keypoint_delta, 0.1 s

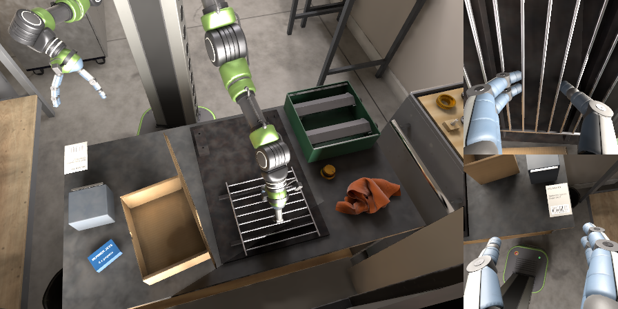R -496 763 661, 10 87 -49, -98 0 -21, 126, tips 0 -75 146, 12 74 147, -12 74 147. L 133 954 357, 0 100 0, 26 0 -97, 57, tips 0 38 145, 12 -37 146, -12 -36 147. Base. Camera 982, 0 86 51, 100 0 0

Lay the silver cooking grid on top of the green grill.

R500500500 L501493501496501516504501484t500489498i500507499m500508499 B500500500
